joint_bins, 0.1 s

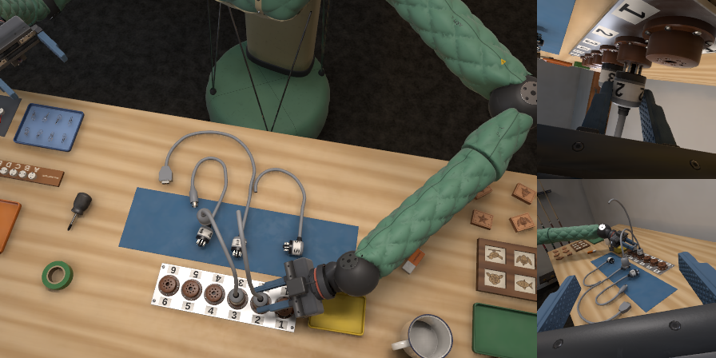R joints 33 43 -8 123 -77 56 -25, 692 -204 1083, 34 94 -7, 94 -34 0, 110. L joints 75 65 -83 92 136 -33 120, 897 362 859, 51 -75 -42, 83 56 0, 30. Torso joints 524. Camera 1019 431 1863, -35 -15 -93, -38 92 0

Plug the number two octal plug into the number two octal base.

128 128 128 128 128 128 128 255 128 128 128 127 127 128 128 0 128
